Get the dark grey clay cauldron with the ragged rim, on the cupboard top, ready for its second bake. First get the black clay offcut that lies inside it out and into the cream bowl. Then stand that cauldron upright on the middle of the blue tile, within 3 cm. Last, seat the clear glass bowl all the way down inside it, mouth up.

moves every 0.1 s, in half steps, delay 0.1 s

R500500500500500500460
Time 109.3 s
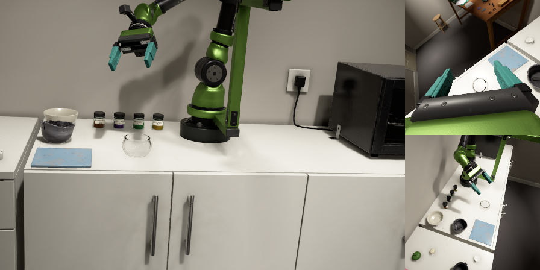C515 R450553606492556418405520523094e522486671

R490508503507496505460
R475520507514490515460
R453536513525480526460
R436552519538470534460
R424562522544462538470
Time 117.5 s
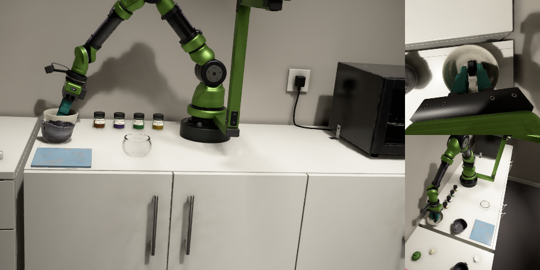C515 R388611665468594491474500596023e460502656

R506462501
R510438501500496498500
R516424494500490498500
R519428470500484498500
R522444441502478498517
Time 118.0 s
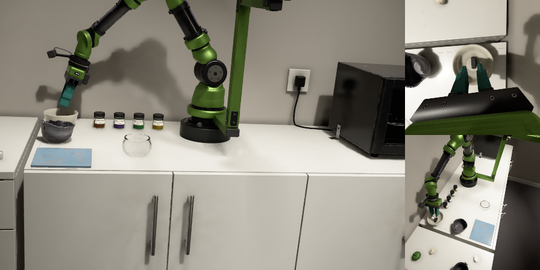C515 R391597664469594490469500595023e468496655

R522468417502476498500
R521492407500478498500
R520504403500478498500
R520508403500478500500
R519512408500480500500
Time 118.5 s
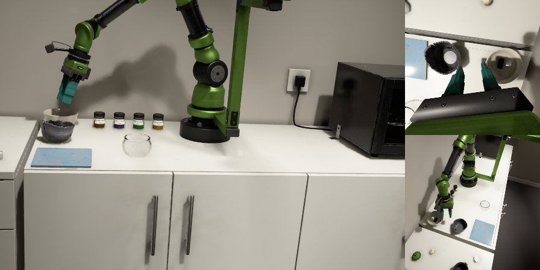C515 R397591640473595484449500586040e476493651

R516514420500484498500
R512510440500488500500
R508506461500492500500
R504506478498496500500
R501502490498498500500
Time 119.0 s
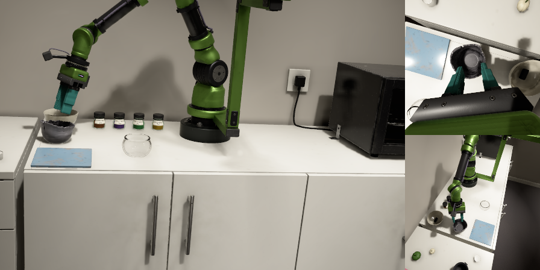C515 R400594624476595482439500579040e477494645

R500500498500498500500
hold
hold
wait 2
R498514498
R493530495
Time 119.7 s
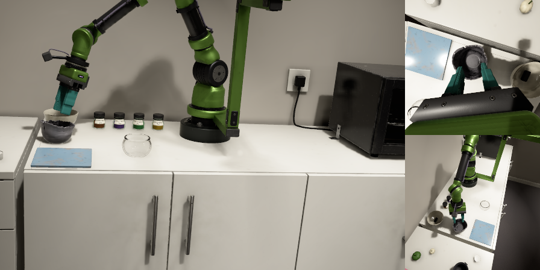C515 R400595623476595481438500579040e476494645

R489544493e469518493
R487548493
R489540493
R491526495500502500528
R496514496
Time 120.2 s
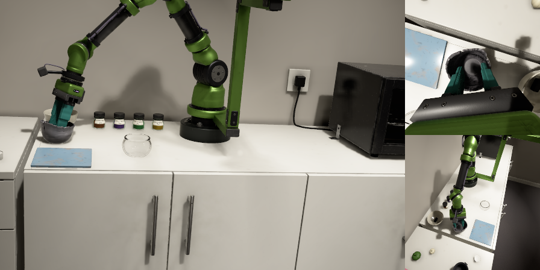C515 R397605621476595481438500579040e469499642

R498506498
R500502500
hold
hold
hold
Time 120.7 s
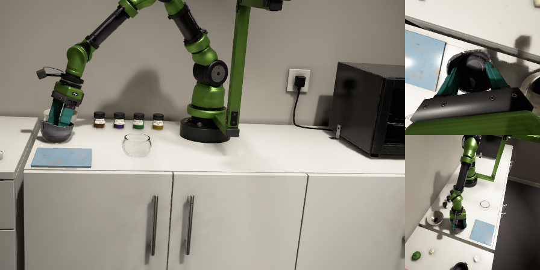C515 R397607621475595481439500579061e468500642

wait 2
R500482498
R502462496
R503444490
R506436483
R506446481
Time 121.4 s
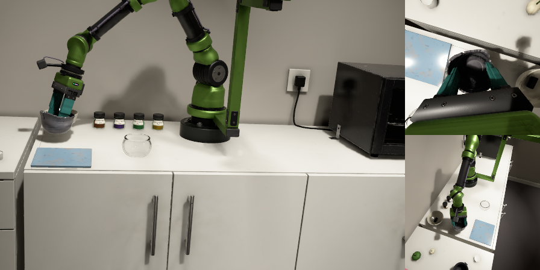C515 R397598619476595481439500579061e472497642

R504464483
R503480490
R501490494
hold
hold
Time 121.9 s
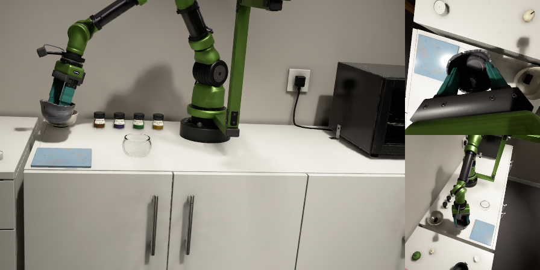C515 R398590616476595481439500579061e477495642

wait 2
R502500498500498500500
R506500483500494500500
R513498465500490500500
R522496441500484500500
R529496425500480500500
R534496414500476500500
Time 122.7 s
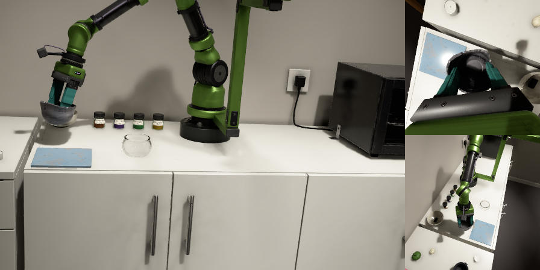C515 R401590608477595480433500574061e478495641

R533496410500476500500
R531510412500476500500
R530528423498478500500
R521550450498486500500
R508564477500494500500
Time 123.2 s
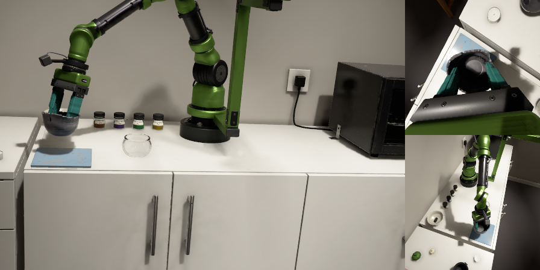C515 R410592585482595475418500558061e478498633

R501556494500498500500
R500536498
R500520500
R500510502
hold
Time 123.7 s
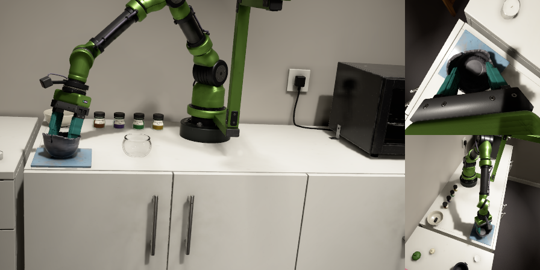C515 R411605582483595474417500555061e474503629

hold
R500500500500500500490
R500500500500500500490
R500500500500500500490
hold
R500500500500500500495
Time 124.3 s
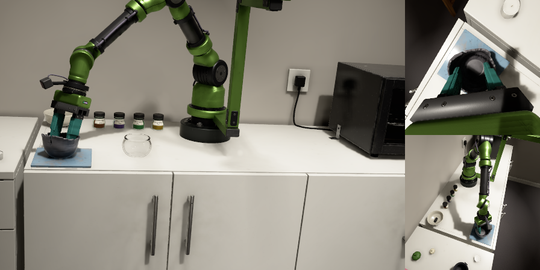C515 R411605582483595474417500555051e474503629

hold
hold
hold
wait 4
R502482502500500500474
R507460505
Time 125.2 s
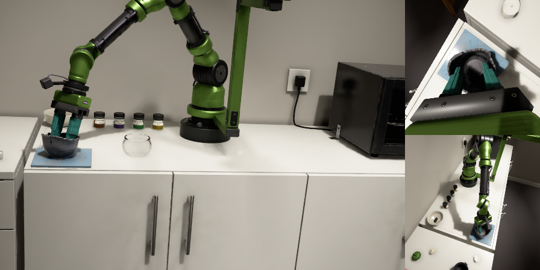C515 R411605582483595474417500555046e474503629

R517440512500496500500
R532434523500492500500
R559454530500490500500
R582482538500490498500
R593498541502490498500
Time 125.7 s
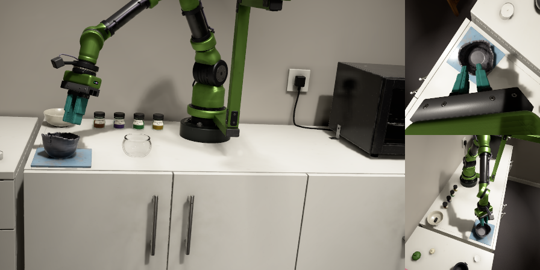C515 R419591587484595473414500551020e483494637

R595504541502490500500
R595508541500490500500
R593510541500490498500
R588512539500490498500
R580514534502490500500
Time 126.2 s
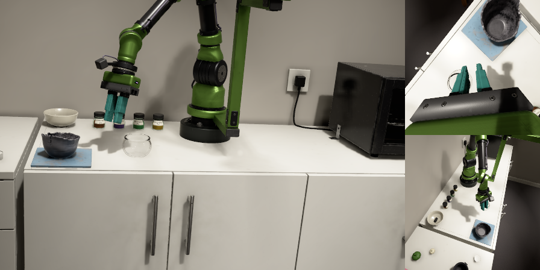C515 R444592598487595472410500543020e497486652

R559512526502494500500
R540508516500496498500
R523506510
R511504505
hold
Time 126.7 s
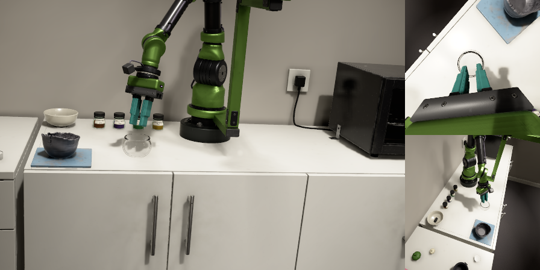C515 R459595604488595471407500538020e503485661

R502500500
hold
hold
hold
R500514496500498500500
R501530490
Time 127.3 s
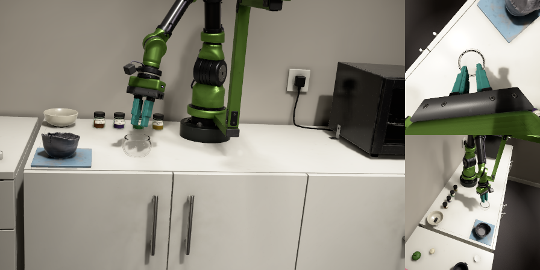C515 R459595604489595471407500538020e503485661

R499544486
R496548484
R495540488500500502500
R495528492500500502526
R497514494
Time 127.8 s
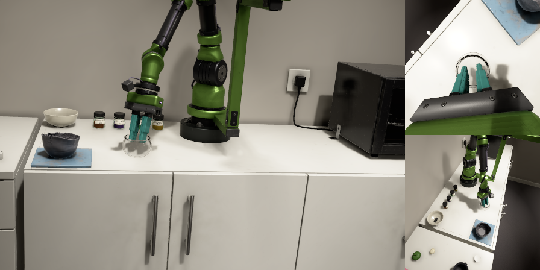C515 R459607601489595472407500537020e496487649

R500506496
hold
hold
hold
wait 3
R500478500
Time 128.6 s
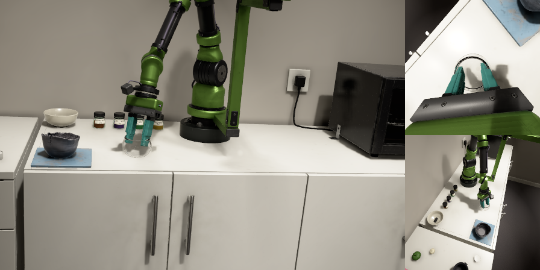C515 R459608600488595471407500537039e494488647

R498454498
R489430495
R479418492
R475430492
R477452492
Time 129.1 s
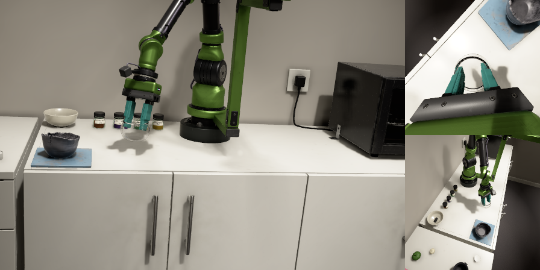C515 R456594599488595471407500537039e501485657

R485474493
R492488497
hold
hold
hold
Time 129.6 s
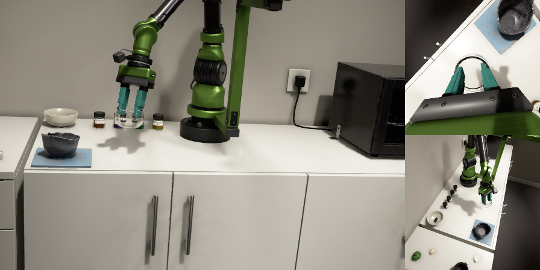C515 R453587598488595471407500537039e502485659

hold
R481498492500502500500
R456498484500506500500
R429500475500510500500e463512455
R410500467500514500500
R400500464500516500500
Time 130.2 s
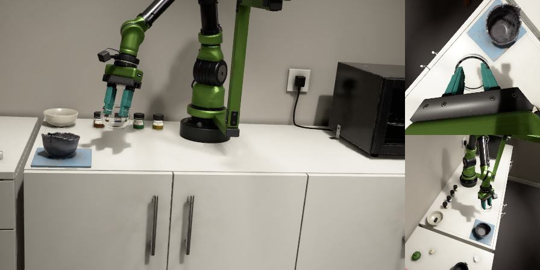C515 R441587594487595472409500542039e498486653

R398500464500514500500
R398500464500514500500
R406498465498514500500
R427498473498512502500
R448500481500508502500
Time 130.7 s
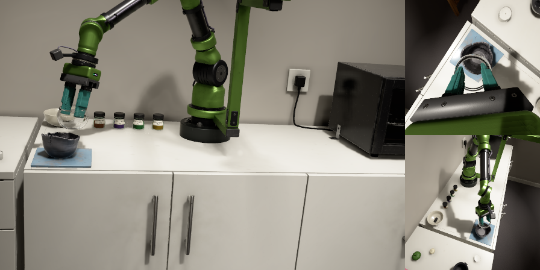C515 R414587584484595474416500554039e482494638

R471500489
R487498495498502500500
R496498498
hold
hold
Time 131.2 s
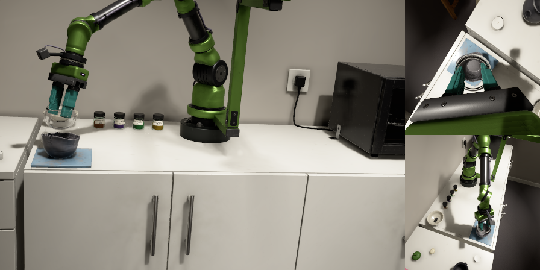C515 R409587582483595474417501556039e478498634

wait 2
R500518500
R500536500
R500546500
R500546500
R500548502
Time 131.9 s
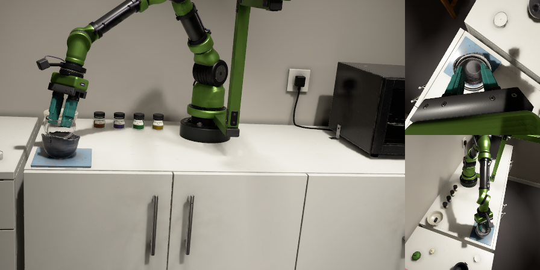C515 R409595582483595474417501556039e476500632

R500546500
R500538500
R500526500
R500516500
R500508500
